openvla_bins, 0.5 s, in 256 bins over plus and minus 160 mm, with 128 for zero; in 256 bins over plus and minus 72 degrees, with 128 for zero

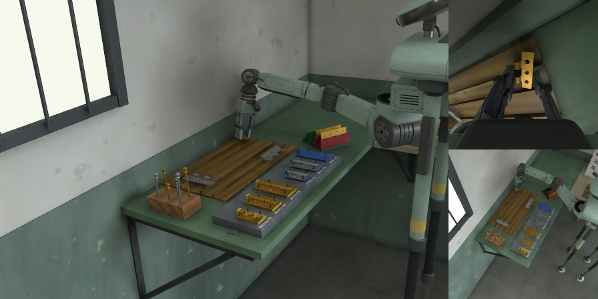R 83 -65 2067, -12 97 21, 86 -1 52, 34. Base. Camera 768, -6 -92 -38

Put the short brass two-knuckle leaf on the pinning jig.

128 128 128 128 128 128 52 128 128 128
